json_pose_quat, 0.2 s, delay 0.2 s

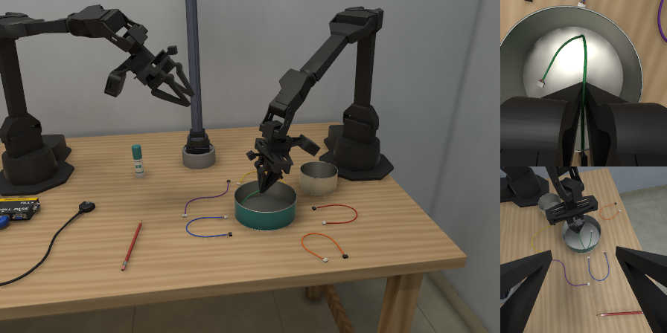R 292 -2 298, 6 66 -75, 100 -9 1, 66. L 283 167 61, 5 -19 -98, -98 -22 -1, 0. Camera 1145 66 566, -89 7 -46, 8 100 0
{"right": {"position": [0.292, -0.002, 0.298], "rotation": [0.238, -0.687, -0.633, -0.265], "gripper": 0.066}, "left": {"position": [0.283, 0.167, 0.061], "rotation": [0.060, 0.777, -0.621, 0.079], "gripper": 0.000}}

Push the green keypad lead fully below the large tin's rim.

{"right": {"position": [0.292, -0.002, 0.297], "rotation": [0.238, -0.687, -0.632, -0.266]}, "left": {"position": [0.284, 0.165, 0.061], "rotation": [0.063, 0.776, -0.622, 0.084]}}
